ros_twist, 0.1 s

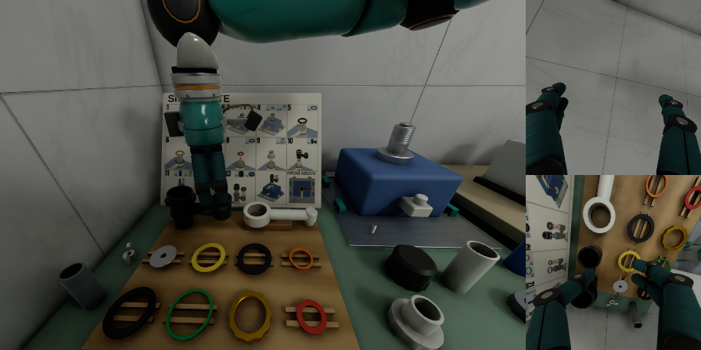R 448 -82 112, 0 0 -100, -98 19 0, 51, tips 0 -35 145, 12 34 147, -12 33 147. L 357 34 902, 91 40 -9, 0 -23 -97, 126, tips 0 75 145, 12 -74 147, -12 -74 147. Base. Head -27 29. Camera 186 -42 282, 78 -40 -48, -46 -89 0

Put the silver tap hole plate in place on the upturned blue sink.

right_twist: {linear: {x: 0.017, y: 0.235, z: -0.011}, angular: {x: -0.05, y: 0.02, z: 0.28}}
right_gripper: {position: 0.051}
right_thumb: {thumb_x: 0.000, thumb_y: 0.000, thumb_z: 0.000}
right_index: {index_x: 0.000, index_y: 0.000, index_z: 0.000}
right_middle: {middle_x: 0.000, middle_y: 0.000, middle_z: 0.000}
left_twist: {linear: {x: 0.000, y: 0.000, z: 0.000}, angular: {x: 0.00, y: 0.00, z: 0.00}}
left_gripper: {position: 0.126}
left_thumb: {thumb_x: 0.000, thumb_y: 0.000, thumb_z: 0.000}
left_index: {index_x: 0.000, index_y: 0.000, index_z: 0.000}
left_middle: {middle_x: 0.000, middle_y: 0.000, middle_z: 0.000}
cmd_vel: {linear: {x: 0.000, y: 0.000}, angular: {z: 0.00}}
head: {pan: 0.00, tilt: 0.00}
